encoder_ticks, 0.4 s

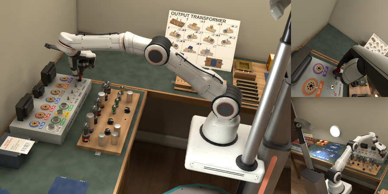R joints 6 56 48 -70 97 72, 782 -218 94, 0 -5 -100, -16 -99 5, 8, tips 21 46 176, 23 87 179, 10 63 89, -15 60 80, -31 59 72. Torso joints 516. Base. Camera 232 1339 1152, 10 -81 -58, -98 -19 9
2113,2687,2590,1254,3157,2866,8,21,46,176,23,87,179,10,63,89,-15,60,80,-31,59,72,516,0,0,2048

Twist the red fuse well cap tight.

2130,2548,2832,1334,2834,2850,20,21,38,176,22,96,178,9,62,98,-15,59,85,-30,56,78,515,0,0,2048
